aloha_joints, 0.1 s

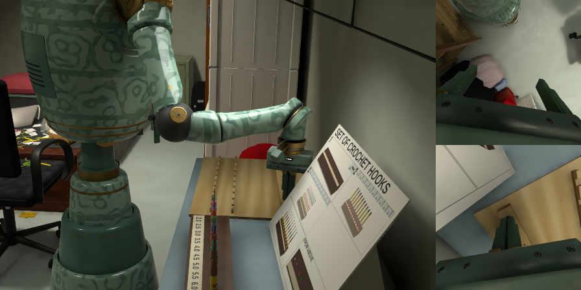R joints -11 33 27 94 75 -116 -15, 268 -538 57, 0 0 -100, -55 83 0, 2. L joints -7 3 -8 110 46 -125 53, 300 211 20, 0 0 -100, 0 100 0, 110. Torso joints 437. Base. Camera -597 -1326 566, 59 74 -31, 78 -62 2
[-0.117, 0.059, -0.147, 1.926, 0.795, -2.177, 0.923, 1.00, -0.200, 0.578, 0.476, 1.648, 1.307, -2.025, -0.255, 0.02, 0.437, 0.000, 0.000, 0.000]

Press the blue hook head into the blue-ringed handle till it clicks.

[-0.117, 0.060, -0.147, 1.927, 0.795, -2.176, 0.923, 1.00, -0.223, 0.610, 0.499, 1.712, 1.392, -2.103, -0.179, 0.00, 0.437, 0.000, 0.000, 0.000]
